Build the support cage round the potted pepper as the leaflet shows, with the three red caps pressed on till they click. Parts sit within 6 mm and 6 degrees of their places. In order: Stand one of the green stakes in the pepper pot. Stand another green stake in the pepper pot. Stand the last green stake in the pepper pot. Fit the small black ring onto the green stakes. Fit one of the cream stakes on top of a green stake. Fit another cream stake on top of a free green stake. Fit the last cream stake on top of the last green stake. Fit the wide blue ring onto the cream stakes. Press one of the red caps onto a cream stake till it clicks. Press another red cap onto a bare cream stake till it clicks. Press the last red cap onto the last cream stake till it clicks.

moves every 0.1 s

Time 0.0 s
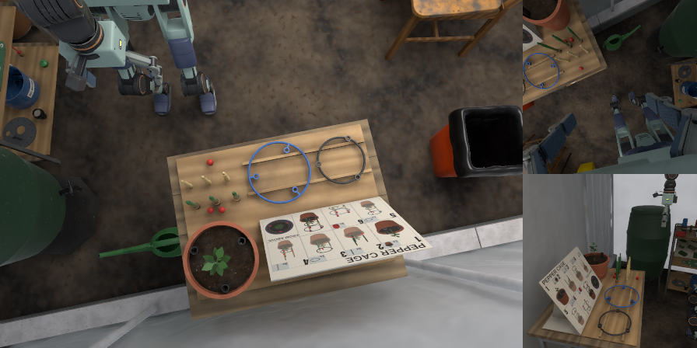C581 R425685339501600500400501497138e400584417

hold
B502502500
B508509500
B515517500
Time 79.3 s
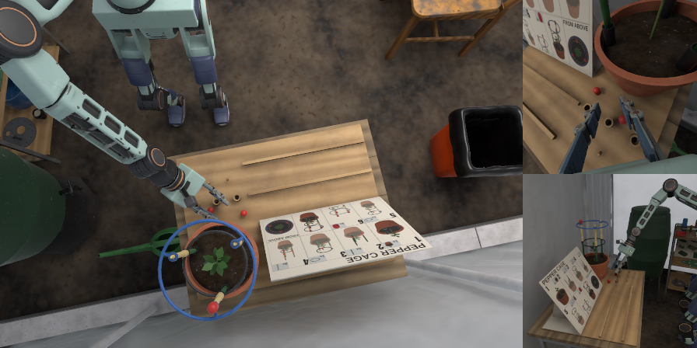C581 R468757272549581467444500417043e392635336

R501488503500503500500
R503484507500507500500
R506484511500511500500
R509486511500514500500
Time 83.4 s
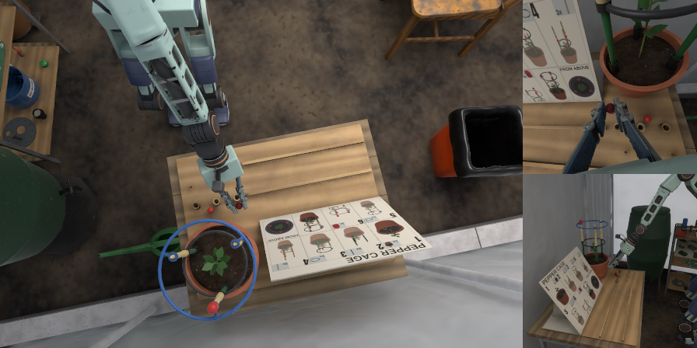C581 R484738274523581446408500460019e443611357

R493447509500503500500
R493448509500503500500
R493447508500503501500
R491448506500503501500
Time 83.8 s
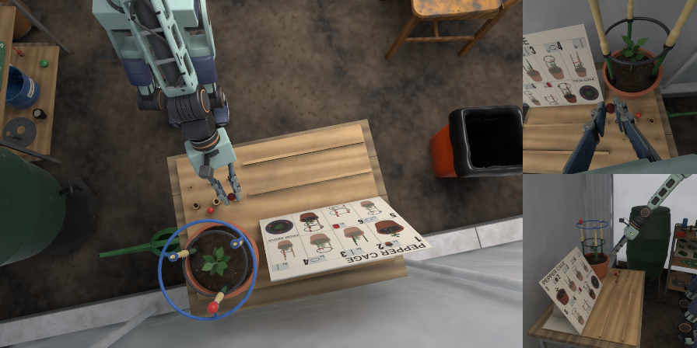C581 R480715278522581445407500464019e444597375

R489447501500503500500
R487448496500503500500
R484449491500503500500
R483451486500504501500e496493516
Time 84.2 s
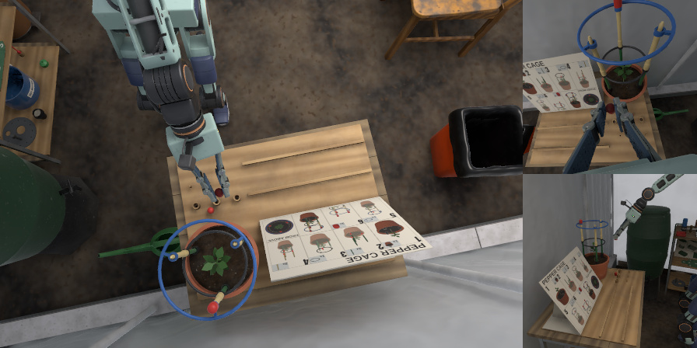C581 R475692277520580444405501468019e441590388

R480453481500504501500e497496508
R479455477500503500500e495498501
R478458474500503500500
R478462471500503500500
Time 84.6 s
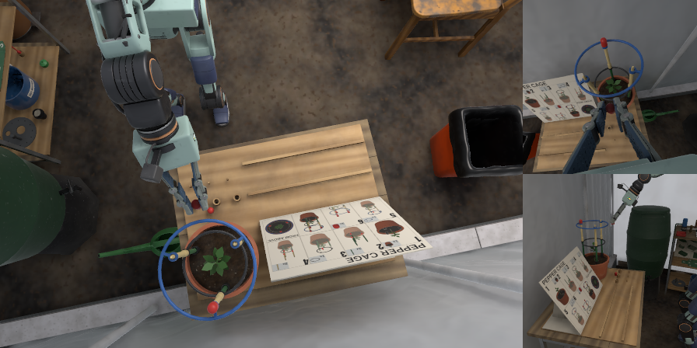C581 R466673268517581444404501472019e439589389

R480473464499503500500
R481485457499503500500
R484499455
R489508460499502499500
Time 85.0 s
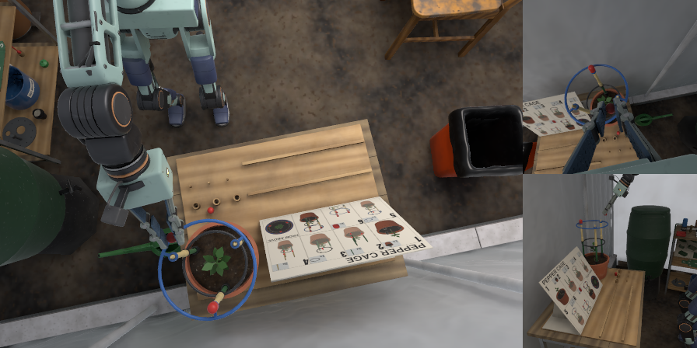C581 R457665250514581444403500476019e441595376

R493513474
R497514489499501500500
R499508498
R501503500
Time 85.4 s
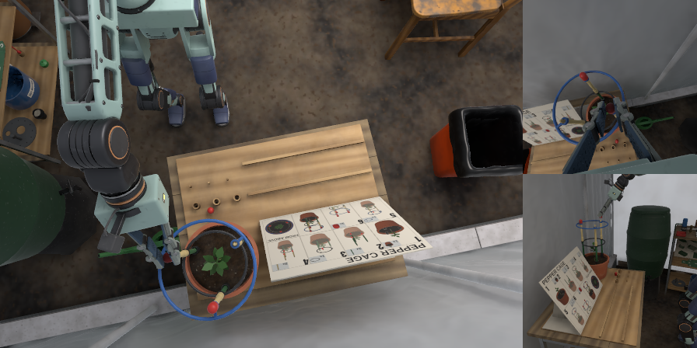C581 R455670243514581443402501478019e442599370

hold
hold
R499503500
R499506499
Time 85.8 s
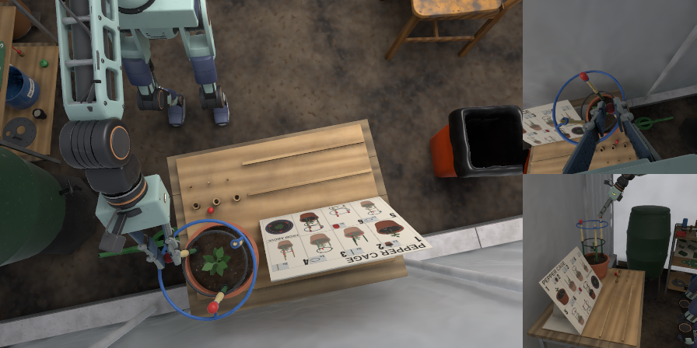C581 R455670243513581443402500478019e442600370

R500509499
R500512500
R500515500501500500500
R500516500
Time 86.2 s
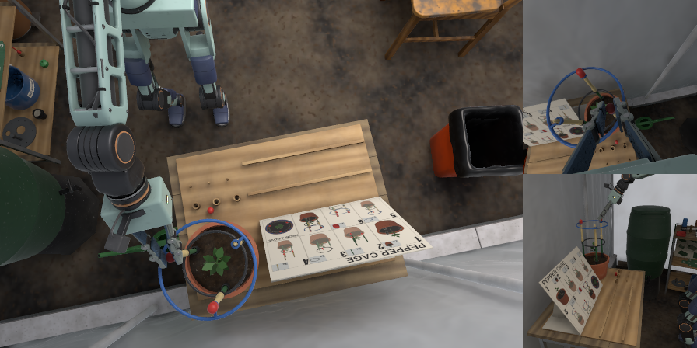C581 R455675243513581443403500478019e442600368

R500516501502500501500
R501521502504500501500
R502521501
hold
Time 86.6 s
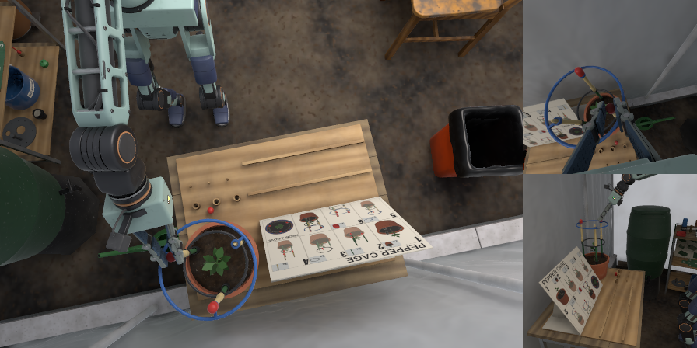C581 R455676243513581442402500478019e442601368

hold
R501518500
R501517500
R500512500
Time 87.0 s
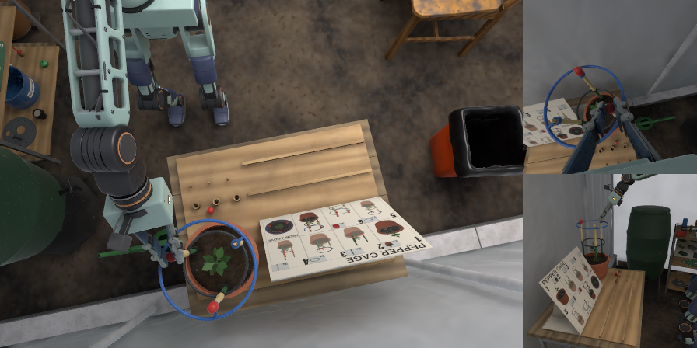C581 R455676243513581443402500478019e442601368

R500507500502500500500
R500502499500500500500
R500497500
R500496499500500500500
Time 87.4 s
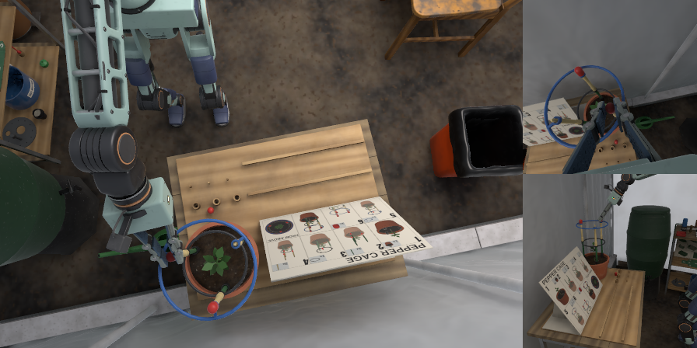C581 R455676243513581443403500478019e442600369

R500497499
hold
hold
R500501500
R500502500
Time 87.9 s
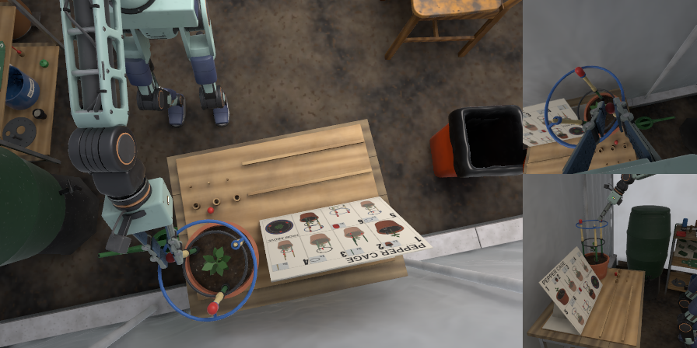C581 R455676243513581443402500478019e442600368

R500502500
hold
hold
R500499500500500500517
R500497501
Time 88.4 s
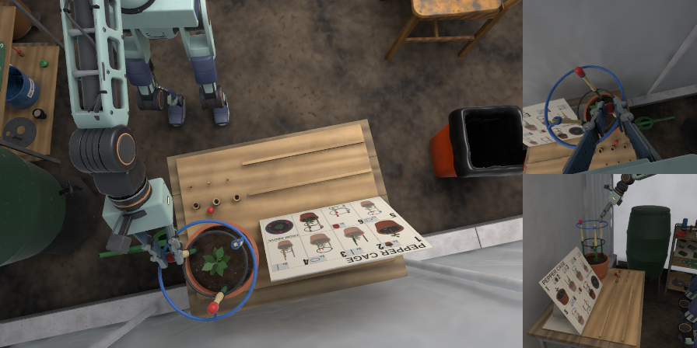C581 R455676243513581443402501478019e442600368

R500492502e502498504
R499487505e502496507
R497482512500501500500
R495482521500504500500
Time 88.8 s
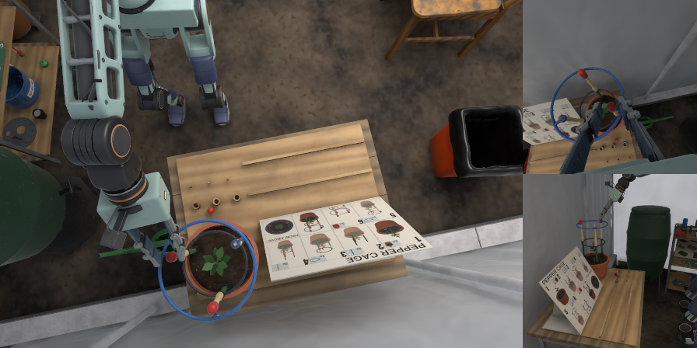C581 R455671245513581443402501478036e442598372

R493495532500506500500
R492511539500508500504
R492523541500510500500
R494530538500510501505
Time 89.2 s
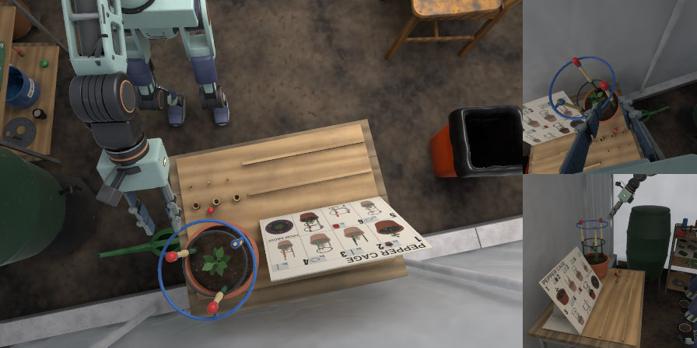C581 R451674262507580441400501490040e441591386

R498538532501510501500
R502543525501511500500
R505548518501511500500
R507550512501510501500
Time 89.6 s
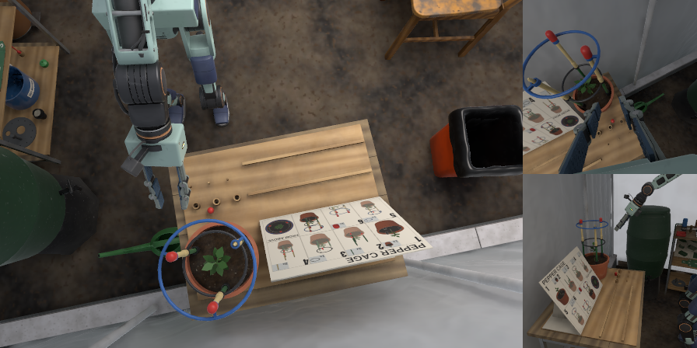C581 R452692273497581441400501506043e449593391

R508550505501510501500
R509551501500510500500
R510551500500509500500
R510551500500509500500
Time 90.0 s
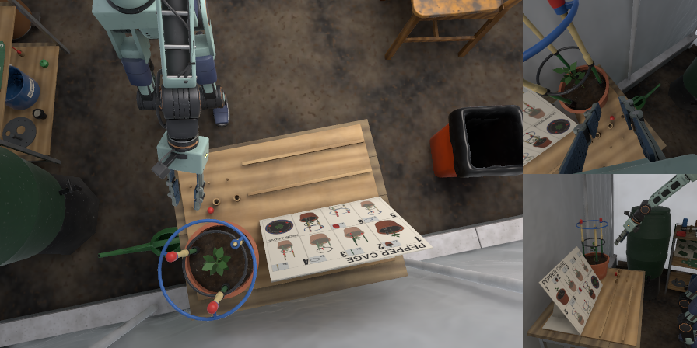C581 R455712275488581442402500520043e466605385

R510551499500510500500
R510551499501510500500
R510551499501509500500
R509550500500509499500e531549494
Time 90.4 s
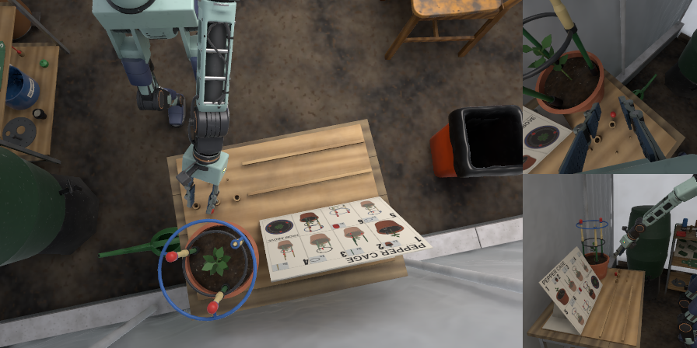C581 R460737274479581446407499536043e482624379

R509548500500509499500e527549496
R508543500500507500500e520544497
R504532500500504500500e511531496
R502519500500502500500e504516496
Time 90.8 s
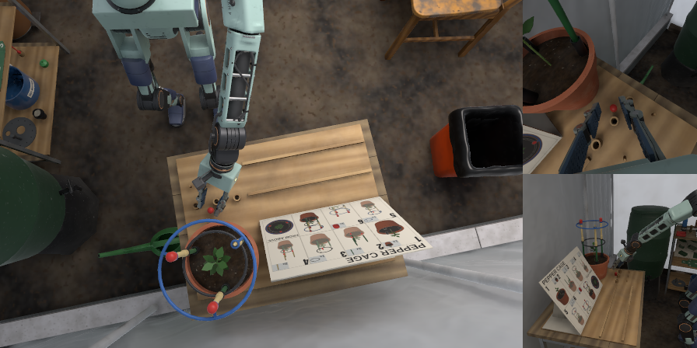C581 R463755274473581448411499546043e491644378

R501509500
hold
hold
hold
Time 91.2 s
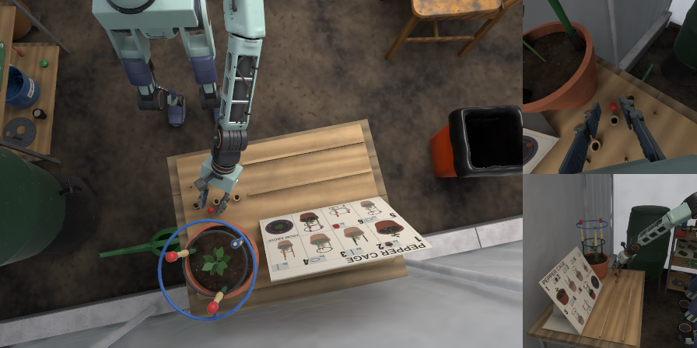C581 R463758274472581449412500547043e491645377

hold
R497504499499500500496
R495508497499500500491
R495515495499500500500
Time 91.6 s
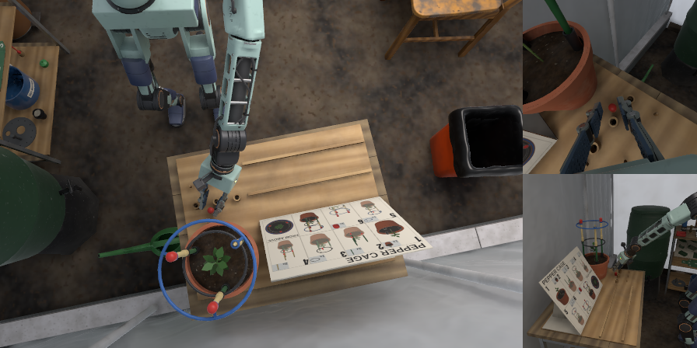C581 R462759273472581448412500547034e491646376

R496520495
R498518497
R499513499
R500508501
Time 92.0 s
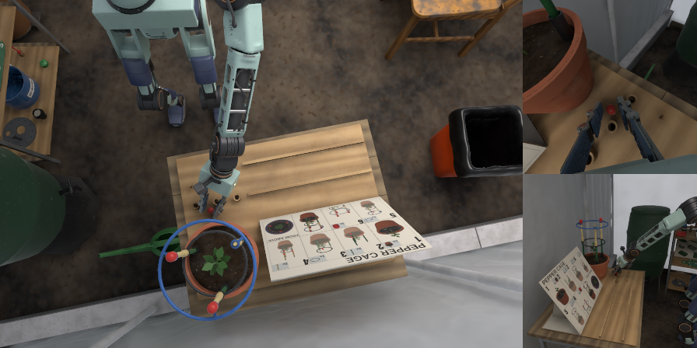C581 R461766271472580447412500547034e491652373

R500505501500500499466
R501502500
R500501500
R500501500
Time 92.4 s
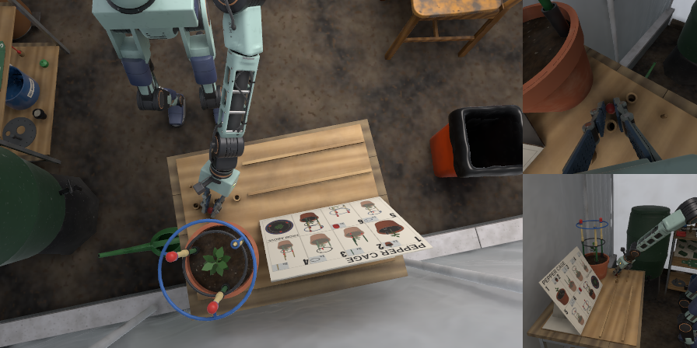C581 R461768272473581447412501547019e491652372

hold
hold
hold
hold
R500494500
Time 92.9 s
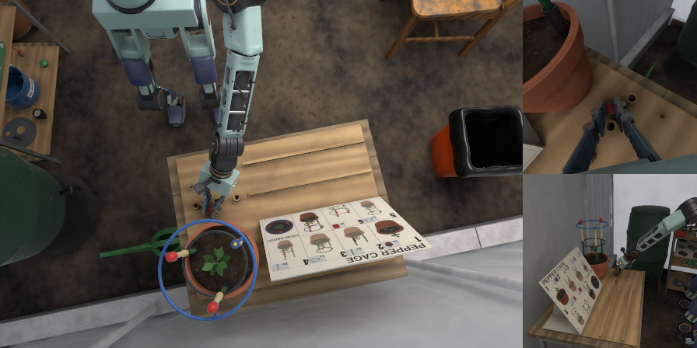C581 R461768272473581447412501547019e491652372

R501484500500499500500
R504468500500497500500
R507456502500494500500
R510449503500491501500
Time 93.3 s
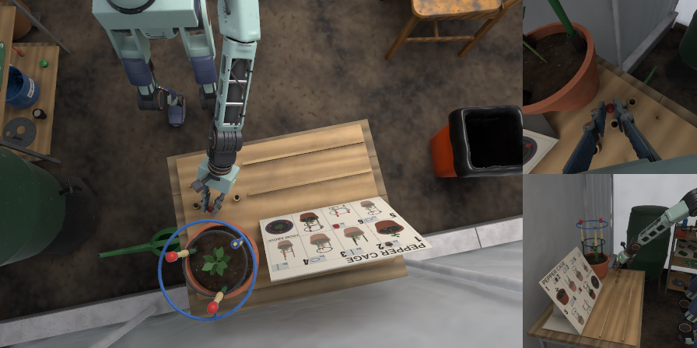C581 R462755272476581446409501542019e488641375

R512448503500490501500
R513447504500489500500
R514448504500488500500
R514447504500488500500
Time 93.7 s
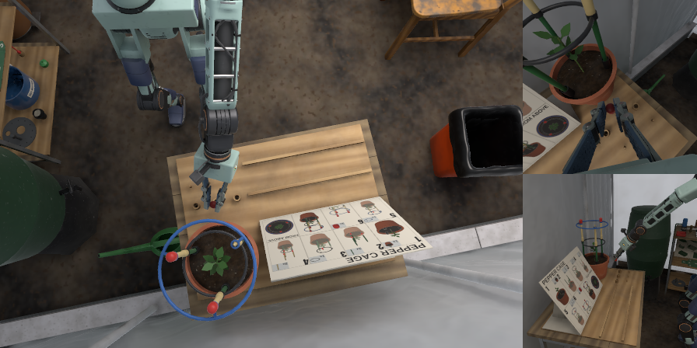C581 R467735274484580443404501528019e480620382

R514447503500489500500
R513447504501489500500
R514448504501488501500
R514448504500488500500
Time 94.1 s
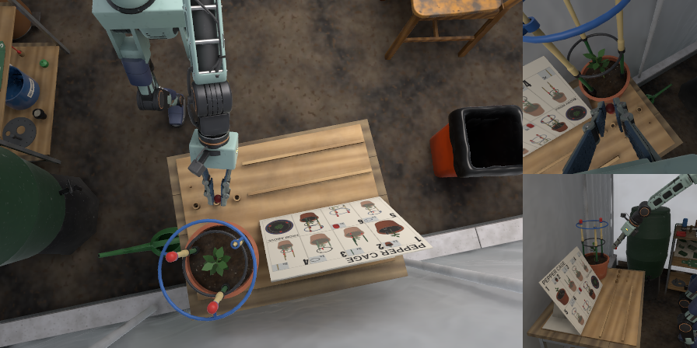C581 R474709276496581441400501508019e468604390

R514448503500488500500
R513448500500488500500
R514449495500488500500e475484505
R514453483500487500500e480491493
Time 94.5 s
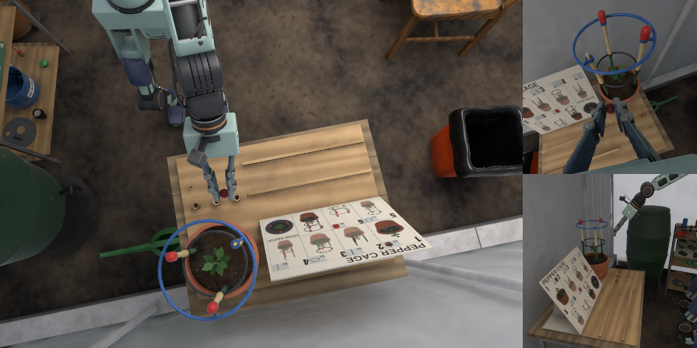C581 R480686276507581442401501489019e455595395

R513458472500487500500
R511464462500487500500
R510471458500488500500
R507481458500489499500
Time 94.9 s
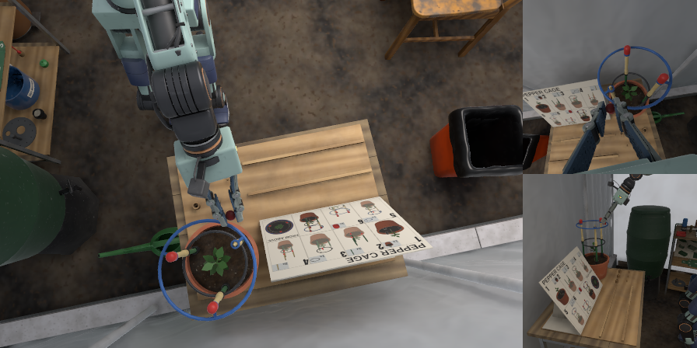C581 R486670261517582445405500470019e451596383

R504491462500491499500
R502502474499494499500
R502510488499497499500
R501508497
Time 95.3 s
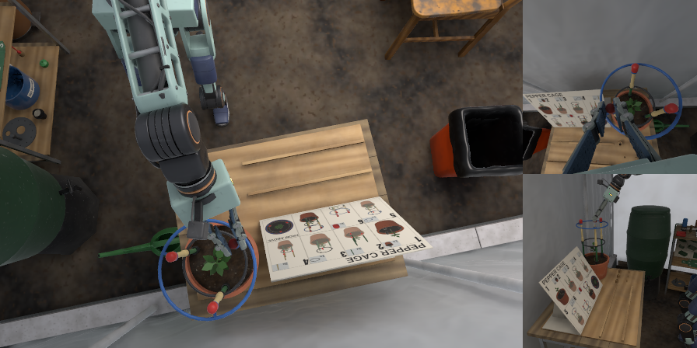C581 R487669249523582447408501461019e450602371

hold
hold
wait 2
R500503500
R500506500
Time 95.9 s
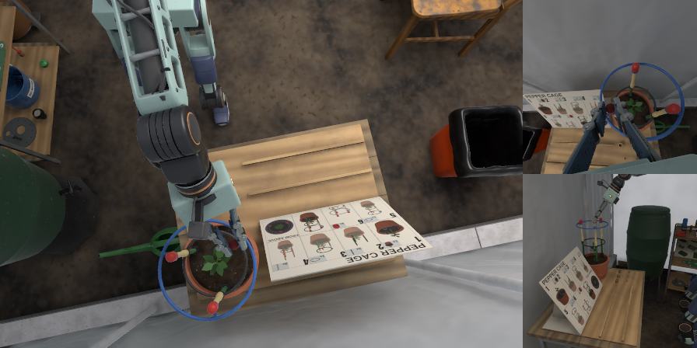C581 R487670249524581447408501461019e450602371

R500510500
R500512499
R500515499500500501500
R500517501501500501500
